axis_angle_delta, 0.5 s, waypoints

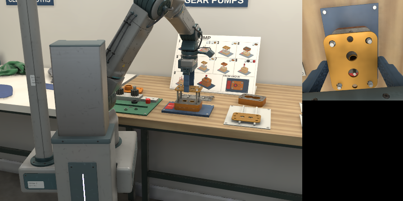R 335 -342 100, 0 0 -100, -95 30 0, 84. Camera -1068 -212 492, 95 2 -31, 2 -100 -1

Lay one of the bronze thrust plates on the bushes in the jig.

position: -0.1 0.0 -1.1; gripper: 7.3
